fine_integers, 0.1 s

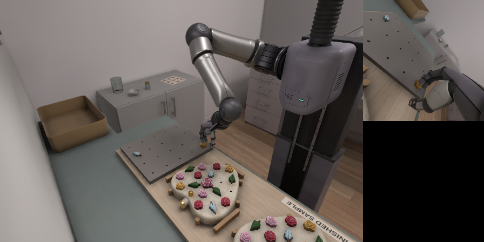R 359 -171 87, 0 1 -100, -13 -99 -1, 35, tips 13 15 105, 20 63 105, 5 63 106, -9 34 55. Base. Camera 808 309 569, -49 -71 -51, -81 59 -5
35894,-17120,8683,-31292,2089,-31,3543,1319,1494,10502,1998,6314,10545,504,6280,10567,-852,3378,5511,0,0,0

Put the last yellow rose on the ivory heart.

34555,-20480,7702,-30955,5283,-27,3535,1295,1454,10505,2019,6258,10523,498,6217,10512,-854,3377,5521,18,-4,0
